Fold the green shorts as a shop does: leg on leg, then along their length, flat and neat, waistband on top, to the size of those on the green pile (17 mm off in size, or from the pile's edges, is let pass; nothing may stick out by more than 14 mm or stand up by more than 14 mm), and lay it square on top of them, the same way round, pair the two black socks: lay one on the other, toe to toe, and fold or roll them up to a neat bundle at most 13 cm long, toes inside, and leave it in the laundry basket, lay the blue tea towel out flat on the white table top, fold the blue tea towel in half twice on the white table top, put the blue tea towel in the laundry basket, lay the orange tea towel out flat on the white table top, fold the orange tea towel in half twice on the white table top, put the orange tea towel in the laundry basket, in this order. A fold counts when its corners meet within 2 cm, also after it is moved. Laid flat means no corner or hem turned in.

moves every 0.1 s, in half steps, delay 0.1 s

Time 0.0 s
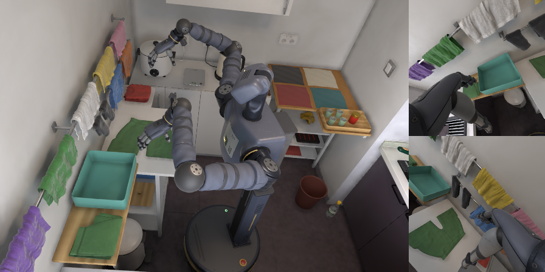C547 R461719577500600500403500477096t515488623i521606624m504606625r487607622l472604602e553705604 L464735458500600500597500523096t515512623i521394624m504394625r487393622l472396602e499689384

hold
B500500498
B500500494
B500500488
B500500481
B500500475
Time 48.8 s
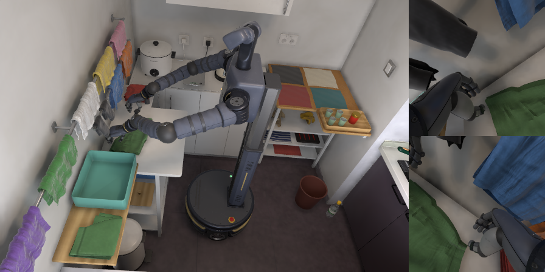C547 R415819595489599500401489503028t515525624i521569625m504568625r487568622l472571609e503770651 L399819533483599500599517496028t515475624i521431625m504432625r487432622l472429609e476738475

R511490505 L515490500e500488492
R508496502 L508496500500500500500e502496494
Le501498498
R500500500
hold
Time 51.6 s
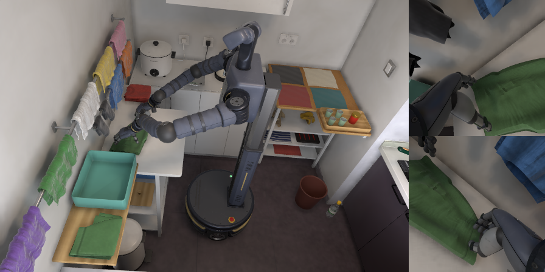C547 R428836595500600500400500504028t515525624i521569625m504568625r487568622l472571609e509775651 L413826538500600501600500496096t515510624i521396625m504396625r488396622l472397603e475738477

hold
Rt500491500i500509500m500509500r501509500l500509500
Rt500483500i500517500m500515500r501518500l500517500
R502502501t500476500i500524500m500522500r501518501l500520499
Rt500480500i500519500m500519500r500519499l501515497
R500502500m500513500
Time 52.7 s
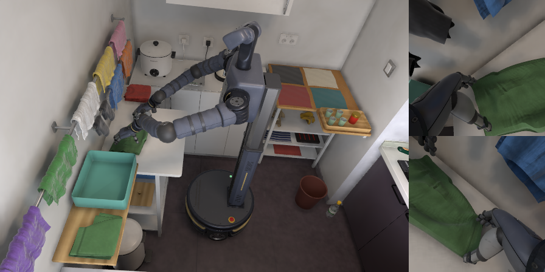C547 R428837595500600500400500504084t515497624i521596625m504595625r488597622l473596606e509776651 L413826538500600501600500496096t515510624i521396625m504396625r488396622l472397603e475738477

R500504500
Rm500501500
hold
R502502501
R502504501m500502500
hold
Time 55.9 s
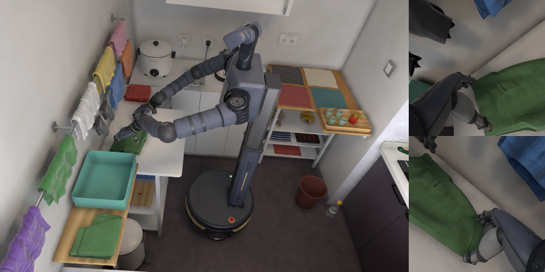C547 R428839595499600500400499504083t516498624i521596625m504596625r488597622l472596607e509777650 L413826538500600501600500496096t515510624i521396625m504396625r488396622l472397603e475738477

R498494499501498498500t500507500i500495500m500495500r500495500l500496502
R501484498499494496500
R501474496499486496500m500495500r500495500
R500464494499480498500t500507500i500497500r500493500l500496501
R499464489499474498500t500518500i500491500m500495500r500493500l500496501
R499474487500468500500t499499500i500499500m500499500r500499500l500502499
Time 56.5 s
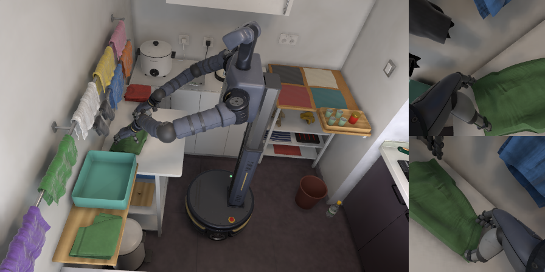C547 R428834594501600500400501494071t516505624i521591625m504591625r488590622l473590609e508774653 L413827538500600501600500496096t515510624i521396625m504396625r488396622l472397603e475738477

R500484485500464500500r500503500
R496486484500462500500m500501500r500503500l499506498
R497488482500462500500t500496500
R497490481498462499500
R499492481498464499500
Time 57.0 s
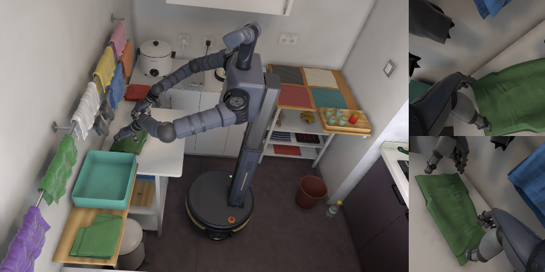C547 R427829590501600501407501462070t515505624i521589625m504589625r488590622l474588609e505768656 L413826538500600501600500496096t515510624i521396625m504395625r488396622l472397603e475738477

R499494481500464500500
R497496481500462500500e478476496
R499498481500462500500
R498498483500464500500
R500500484500464500500
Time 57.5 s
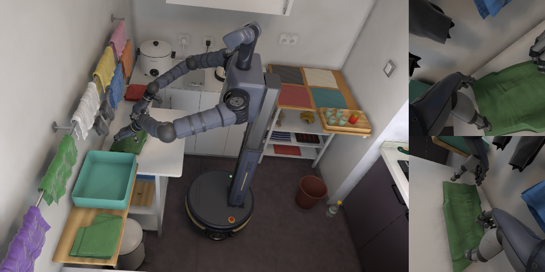C547 R427828585501600501426501433070t515504624i521589625m504589625r488590622l474588609e500763655 L413826538500600501600500496096t515510624i521396625m504396625r488396622l472397603e475738477

R500500485500462500500
R499500487500462500500
R499500487500462500500
R500502485500462500500
R500504485500462500500
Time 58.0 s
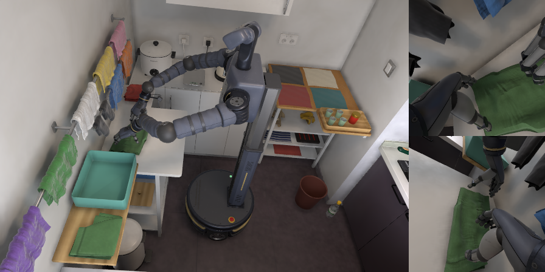C547 R427828581501600501453501412070t515504624i521589625m504589625r488590622l474588609e496762650 L413826538500600501600500496096t515510624i521396625m504395625r488396622l472397603e475738477

R499504487500462500500
R499504487500464500500
R499506487500466500500
R501508490500470500500
R500506494499476502500
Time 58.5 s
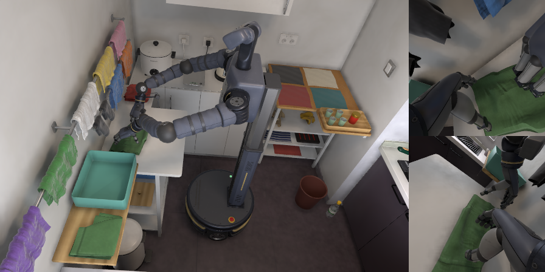C547 R427829578501600501481501402070t515504624i521589625m504589625r488590622l474588609e492762641 L413826538500600501600500496096t515510624i521396625m504395625r488396622l472397603e475738477

R501504496500486500500
R501500498500494500500
hold
R499500502
hold
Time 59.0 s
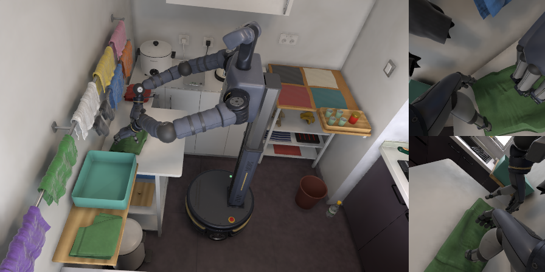C547 R427830576500600501497501400070t515504624i521589625m504589625r488590622l474588609e491762637 L413826538500600501600500496096t515510624i521396625m504396625r488396622l472397603e475738477

R500504500 L500504500
R500508500 L500512500
R500514500 L500520500
R500522500 L502530501
R500526500 L502536501
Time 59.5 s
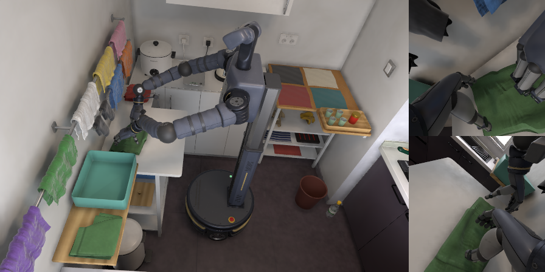C547 R427831576500600501497501400070t515504624i521589625m504589625r488590622l474588609e491763636 L413828538500600501600500496096t515510624i521396625m504395625r488396622l472397603e475740478

R500526500 L500536500
R499522502 L500532500
R499516502 L500524500
R500510500 L500516500
L500506500
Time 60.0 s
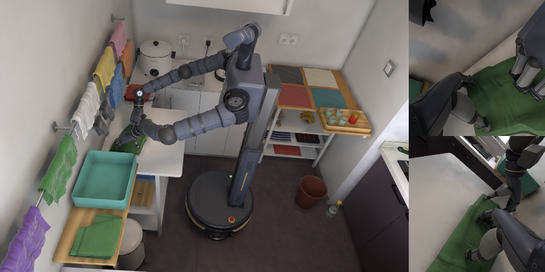C547 R426838577500600501496501400070t515504624i521589625m504589625r488590622l474588609e491765633 L413837538500600501600500496096t515510624i521396625m504395625r488396622l472397603e476746480

hold
hold
hold
R500502500
R500504500
R500504500 L500502500
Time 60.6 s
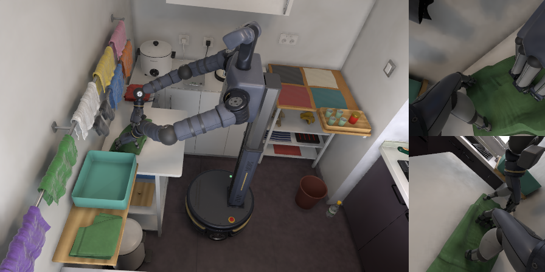C547 R426838577500600501496501400070t515504624i521589625m504589625r488590622l474588609e491765632 L413838538500600501600500496096t515510624i521396625m504395625r488396622l472397603e476747481

R500504500
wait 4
Rm500501501
hold
hold
R503504503502502501500 L501502502500502500500
R511504505502506501500t501501500 L500502506500506500500
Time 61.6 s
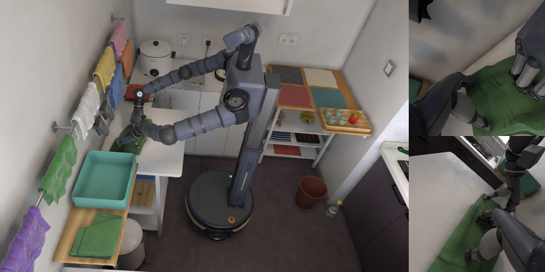C547 R426839576500600501497501400070t515504624i521589625m504589625r488590622l474588609e491766632 L413838538500600501600500496096t515510624i521396625m504395625r488396622l472397603e476747481

R521504508500514500500i501500500 L503502511498512499500
R529504508501518498500 L503500518498518499500
R535504510501522498500 L504500524500522500500
R539504509501524498500 L506500524500524500500
R542504507500526500500m500499500 L506502522500526500500
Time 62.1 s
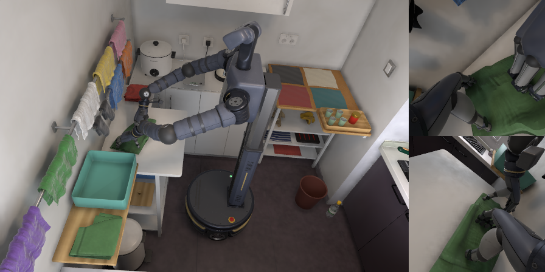C547 R432839578500600501481501402070t515505624i522590625m504591626r488590622l474588609e496768642 L414839542500600500598500482096t515510624i521396625m504395625r488396622l472397603e476747482

R542504505500526500500i500499500 L508502523500526500500
R541504503501526498500 L508502523500526500500
R541504501501526498500i499499500m500499500 L510502524500526500500
R542504499501524498500 L511502522500524500500
R540504497501524498500 L513502520500524500500m500501501
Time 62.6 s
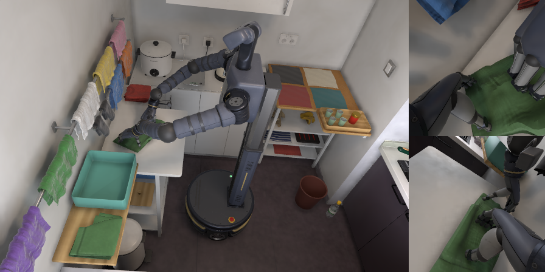C547 R443839579500600500459500409070t515505624i521589625m504590625r488590622l474588609e504769654 L416839549499600500591500459096t515510624i521396625m504395625r488396622l472397603e475745483

R541504495501526498500m501499500 L515502521501526498500
R541504493501526498500 L515504521501526498500m501501501
R539504492500526500500m501499500 L516504519500524500500t501500500
R538504490500526500500t500499500 L518504517500524500500
R539504488501526498500 L518504517501526498500
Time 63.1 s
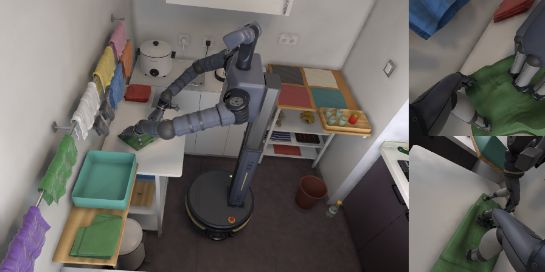C547 R453839577500600500439500421070t515505624i521589625m504590625r488590622l474588609e512772659 L420839554499600500579501439096t515510624i521396625m504395626r488396622l472397603e474743485

R539504488501526498500 L518504517499526498500m501501500
R537506485501526498500i501500500m500499500 L520504516499526498500
R536504483501526498500 L523504515499526498500
R536504481501526498500 L523504515501526498500
R535504479500524500500 L522502512500522500500
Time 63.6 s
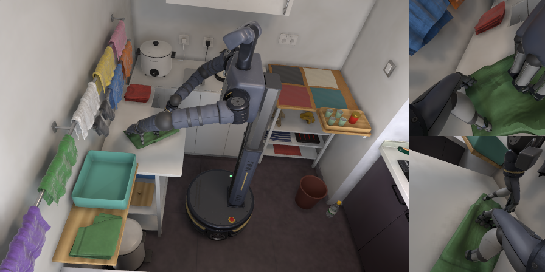C547 R462839573500600500422500438070t515504624i521589625m504589625r488590622l473588609e521780658 L425839559499600500562501422096t515510623i521396625m504396625r488396622l472397603e471736492

R527504485500520500500 L513502504498512499500
R515504492
L502502499t500500499
Rt502500500
R502504499
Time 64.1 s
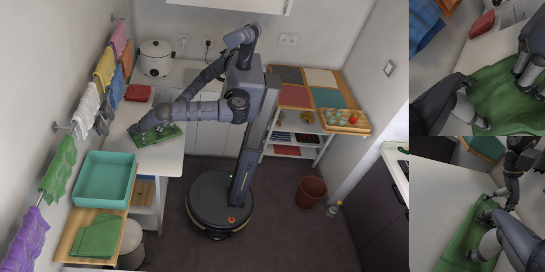C547 R466839571500600500415500447070t514504624i521589625m504590625r488590622l473588609e526785655 L426839560499600500556501417096t516510623i521396625m505396625r488396622l472397603e470730500

Lt500499500m499500500
Rt502500501i500500501 Lt500499501
hold
Ri499499500 Lt500500501
hold
Rm501499501
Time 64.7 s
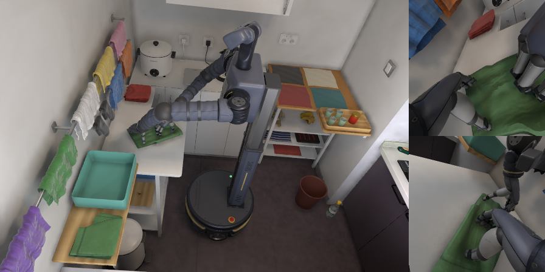C547 R466839571500600500415500447070t515504625i521589626m504589625r488590622l473588609e526785655 L427839560499600500556501417096t515510623i521396625m504395625r488396622l472397603e470730500

hold
hold
Rt502500499
Ri501500500
hold
Rm500499500
Lt500501500
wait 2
R504504499501502498500t500501500 L502502501501498498500
R507504496501504498500 L507502506504492493500m499501500
R512504493501508498500m500499500 L511502505504502495500
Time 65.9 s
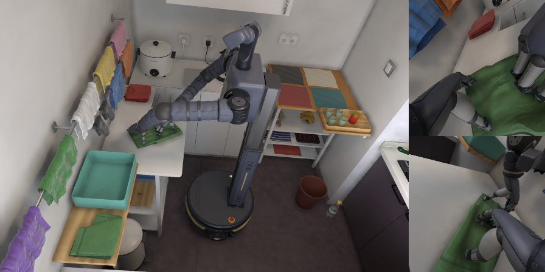C547 R466839571500600500415500447070t516504624i521589625m504589626r488590622l473589609e526785654 L427839560499600500556501417096t515511623i521396625m504396625r488396622l472397603e470729500

R518504488501512498500 L513504504497522503500
R521504485501514498500e514520479 L515504504495528503500
R522504481501516498500t500500501i499500500 L517502505497524497500m501500500
R522504479501518498500m501499500 L517502505497522495500
R523504477501520498500 L519504505497524497500t499499500
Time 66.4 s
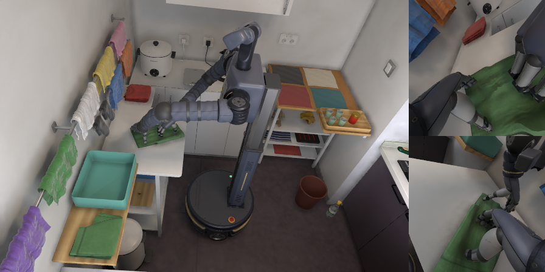C547 R470839568500600500410500456069t515505624i521589625m504589625r488590622l473589609e529789650 L430839561499600501545501411096t516511623i521396625m503396625r488396622l472397603e470729500

R523504477501520498500t501499500 L521502506499522498500
R523504475501520498500i501500500 L521502506501522498500
R522504473501522498500 L521502506500522500500m501500501
R520502472501522498500m500499500 L522502504500522500500
R520502472500520500500t502498500 L522502504498522499500m502500501
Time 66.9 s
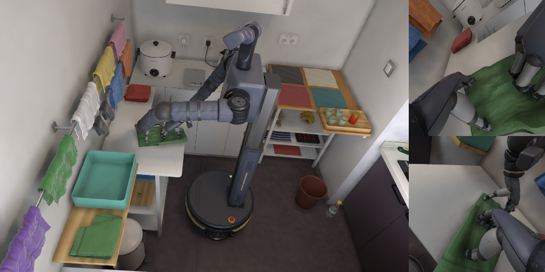C547 R475839562501600500403501474070t514505625i521590625m504590625r488590622l473589609e534795641 L435839563500600500527500404096t515510623i521395625m503396625r488396622l472397603e470729500

R518504472500520500500i500499500 L520502503498522499500t499499499i500501500
R518504474501522498500 L520502501500522500500
R516502473501520498500t501498499m500499500 L520502501500520500500t500499500
R513502475500518500500 L518502501499518498500t501500501m501501500
R510502480500514500500 L515502500499514498500
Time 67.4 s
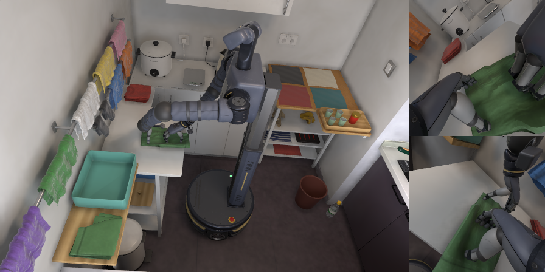C547 R480839555501600500400501493070t515504625i521589625m504589625r488590622l473589609e538800630 L440839563500600500508500400096t514509623i521396624m504395625r488396622l472397603e470729500

R506502487501510498500 L510502501498510499500t500501500
Lt500501500m500501500
R501502498
Rt500500501
Lm501501501
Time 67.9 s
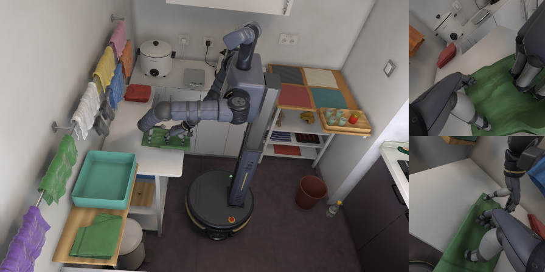C547 R481839552501600500400501500071t516503624i521589625m504589625r488590622l473589609e540801625 L443839563500600500501500400096t515511623i521396625m504395625r488396622l472397603e470729501

Rt500501501
Rm500500501
Le501510490
hold
Lm500501500e504516478
Rt500500499 Le505520474
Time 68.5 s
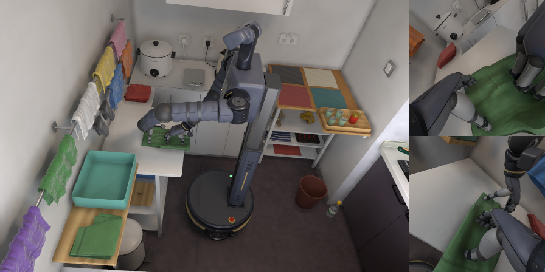C547 R481839552501600500400501500070t515504625i521589625m504589625r488590622l473590609e540801625 L443839563500600500501500400096t515510624i521396625m504395625r488396622l472397603e470730499

R500504500i501501500 Le504522476
Rm501500500 Le503522482
Le506520479
Rt499500500 Le505524481
Le508524479
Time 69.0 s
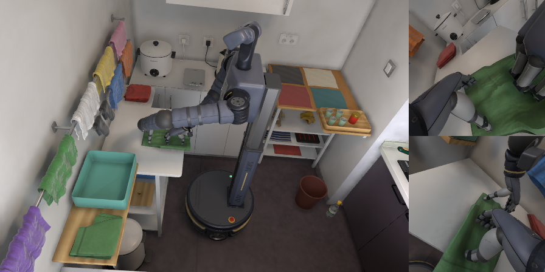C547 R481839552501600500400501500070t515504624i522590625m504589625r488590622l473590609e540801625 L443839563500600499501499400096t515510624i521396625m504395625r488396622l472397603e471736493

Ri499500500 Le507526481
Le510528480
Le512532478
Lm500502501e514534479
Le516536480
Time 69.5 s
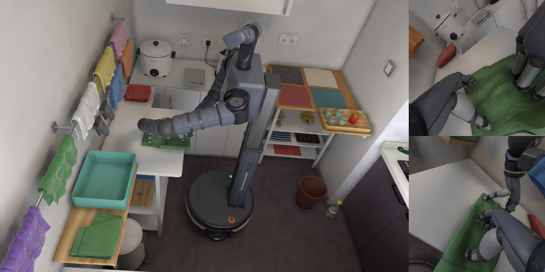C547 R481839552501600500400501500070t515504624i521589625m504589625r488590622l473590609e540801625 L443839563500600499501499400096t515510624i521396625m504396625r488396622l472397603e474743487

Rt500501501 Le517540482
Le519542483
L500502500500502500500e523544486
Le524546488
L498502499500500500500e525548492
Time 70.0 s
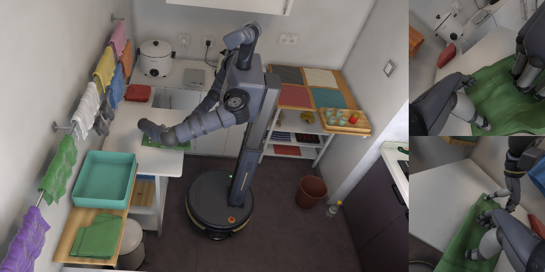C547 R481839552501600500400501500070t515504625i521589625m504589625r488590622l473590609e540801625 L443839563500600500500500400096t515511624i521396625m504396625r488396622l472397603e479754482

Le528550495
Le529550500
Lm501501500e531550502
Rt501500499m499500500 Le533550507
Lm501500500e534550513
